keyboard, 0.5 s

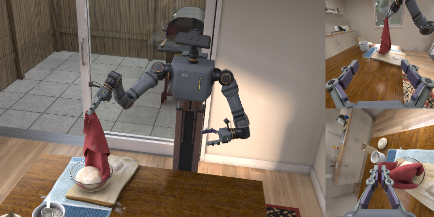R -342 905 1683, -50 62 -61, -9 66 75, 4. L 271 1045 1695, -98 11 -15, -16 0 99, 106. Camera 1376, 2 46 89, 100 -4 0

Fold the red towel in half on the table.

R> r45 x4 L> a1 r44
